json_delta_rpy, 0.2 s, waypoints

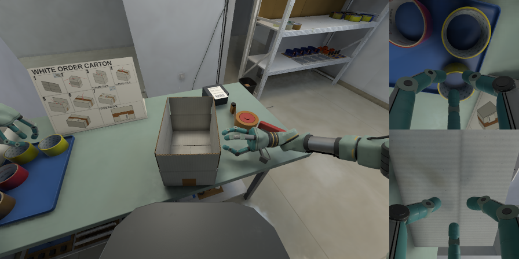R 486 -121 103, 1 100 0, 50 -1 87, 44, tips 0 -30 147, 26 15 146, -26 15 147. L 489 643 106, 0 0 -100, 52 86 0, 28, tips 0 22 146, 19 -11 146, -19 -11 146. Base. Head 0 46. Camera 106 1 552, 69 0 -72, 0 -100 0

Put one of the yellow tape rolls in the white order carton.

{"right": {"position": {"x": 0.0, "y": 0.0, "z": -0.1}, "rotation": {"roll": 0.3, "pitch": -0.4, "yaw": 0.3}, "grip": 0.32, "thumb": {"thumb_x": 0.0, "thumb_y": -0.2, "thumb_z": 0.1}, "index": {"index_x": -0.2, "index_y": -0.1, "index_z": -0.1}, "middle": {"middle_x": 0.4, "middle_y": -0.1, "middle_z": -0.1}}, "left": {"position": {"x": 1.3, "y": -1.7, "z": 0.2}, "rotation": {"roll": 0.0, "pitch": 0.0, "yaw": -0.1}, "thumb": {"thumb_x": 0.0, "thumb_y": 0.1, "thumb_z": 0.0}, "index": {"index_x": 0.2, "index_y": -0.2, "index_z": 0.1}, "middle": {"middle_x": -0.1, "middle_y": 0.0, "middle_z": 0.0}}, "base": {"forward": 0.1, "left": 0.0, "turn_left": 0.0}, "head": {"pan": 0.1, "tilt": 0.0}}
